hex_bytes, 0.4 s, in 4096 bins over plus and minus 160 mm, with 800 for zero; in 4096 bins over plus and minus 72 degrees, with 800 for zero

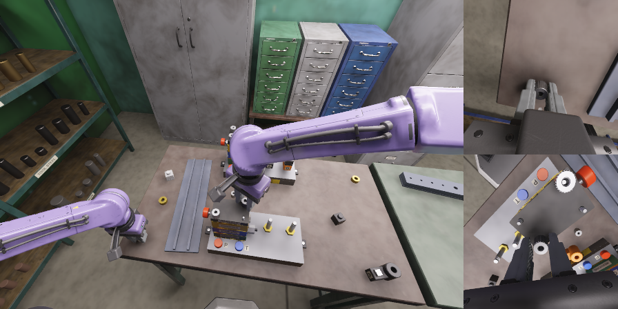R 37 473 256, 1 100 0, -78 1 63, 26. L -303 652 223, 0 100 0, 100 0 -4, 19. Base. Camera 670, 0 74 67, 100 0 0

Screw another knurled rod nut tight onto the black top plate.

8077FA7D67FB7FB3D7B8A8419515D67FD7FE762FFD800800800
